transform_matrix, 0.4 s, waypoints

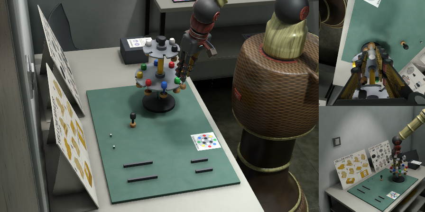R 488 103 227, 9 -23 -97, 93 38 0, 22. Base. Camera 1055 1434 1146, -27 -76 -60, -95 31 4
matrix: -0.366 0.926 0.094 0.488 0.896 0.378 -0.231 0.103 -0.249 0.000 -0.968 0.227; gripper: 0.022
base: 0.000 0.000 0.000

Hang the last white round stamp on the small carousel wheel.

matrix: -0.309 0.948 0.079 0.538 0.915 0.319 -0.247 0.072 -0.259 -0.004 -0.966 0.288; gripper: 0.018
base: 0.001 0.001 0.000
